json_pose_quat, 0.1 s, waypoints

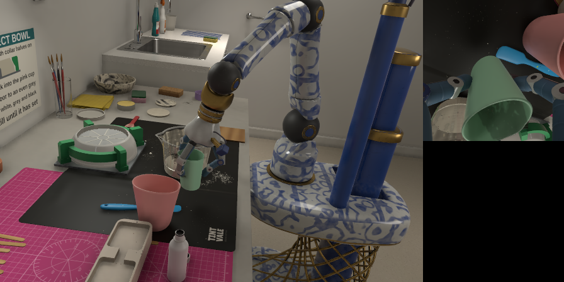R 371 265 105, 24 -1 -97, 97 10 24, 60, tips 0 -38 141, 29 19 140, -35 21 146. Base. Camera 294 1059 549, 3 -91 -41, -99 -8 10
{"arm": {"position": [0.371, 0.265, 0.105], "rotation": [0.091, 0.666, 0.736, 0.079], "gripper": 0.060, "thumb": [0.000, -0.038, 0.141], "index": [0.029, 0.019, 0.140], "middle": [-0.035, 0.021, 0.146]}, "base": [0.000, 0.000, 0.000]}

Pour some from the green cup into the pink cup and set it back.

{"arm": {"position": [0.386, 0.242, 0.080], "rotation": [0.090, 0.672, 0.731, 0.075], "gripper": 0.046, "thumb": [0.000, -0.020, 0.135], "index": [0.011, 0.006, 0.132], "middle": [-0.012, 0.008, 0.138]}}
